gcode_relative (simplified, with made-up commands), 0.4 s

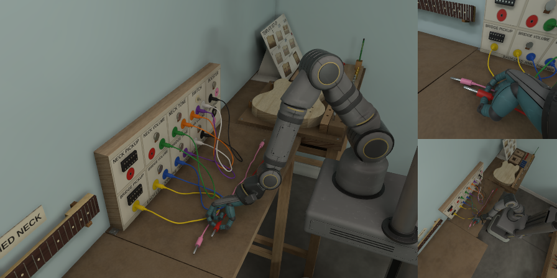R 399 280 19, 3 55 -83, 100 -8 -2, 3, tips 14 26 90, 17 47 92, 6 37 57. Base. Camera 89 961 797, 37 -76 -53, -90 -43 -2

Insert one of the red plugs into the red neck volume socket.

G91 G1 X45.5 Y-9.8 Z49.0 A6.8 B10.0 C-8.4 S0.0
M100 (middle) 0.0 0.0 -1.4
